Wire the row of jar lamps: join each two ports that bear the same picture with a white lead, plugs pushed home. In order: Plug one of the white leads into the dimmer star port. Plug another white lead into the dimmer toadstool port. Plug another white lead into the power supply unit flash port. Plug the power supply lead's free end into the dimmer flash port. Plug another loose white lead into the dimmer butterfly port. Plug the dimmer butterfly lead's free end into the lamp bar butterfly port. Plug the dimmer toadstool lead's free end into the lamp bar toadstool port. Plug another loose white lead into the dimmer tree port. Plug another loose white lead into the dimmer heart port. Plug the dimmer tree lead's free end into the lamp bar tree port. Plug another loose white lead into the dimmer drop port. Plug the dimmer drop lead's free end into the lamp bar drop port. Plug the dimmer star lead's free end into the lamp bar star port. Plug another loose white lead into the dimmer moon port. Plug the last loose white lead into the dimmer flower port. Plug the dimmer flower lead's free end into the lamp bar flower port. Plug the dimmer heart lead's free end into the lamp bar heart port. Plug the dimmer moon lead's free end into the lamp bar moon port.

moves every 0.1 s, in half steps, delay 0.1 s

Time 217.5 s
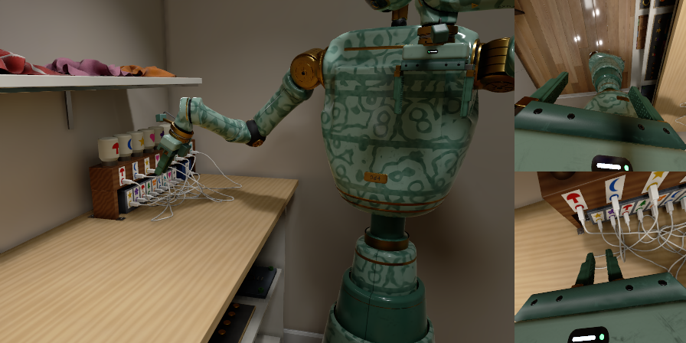C513 R425568541450586512524500597020e496544589 L584516447500600500417500556110e646466410

R500476467
R497488485500500498500
R499496496
hold
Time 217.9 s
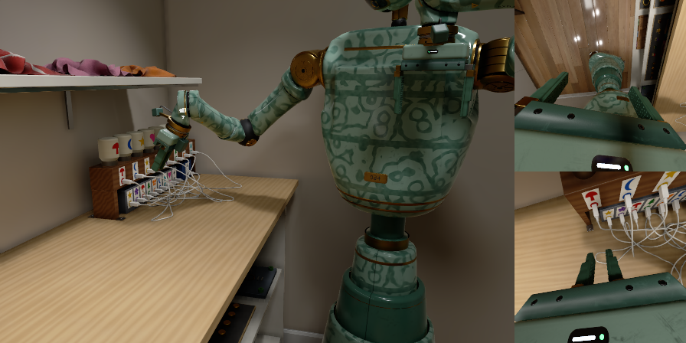C513 R425564535451587512523500597020e490543584 L584516447500600500417500556110e646466410

hold
hold
hold
hold
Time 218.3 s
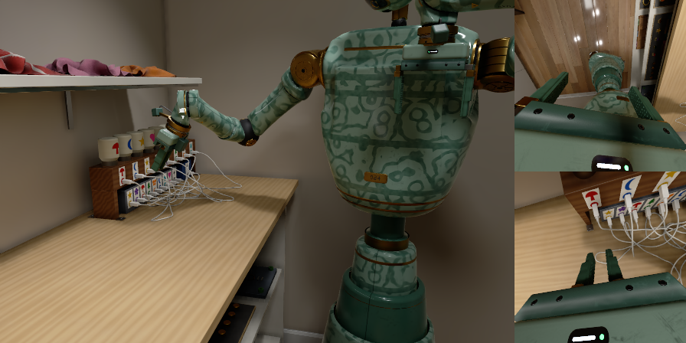C513 R425564535451587512523500597020e490543584 L584516447500600500417500556110e646466410

hold
hold
hold
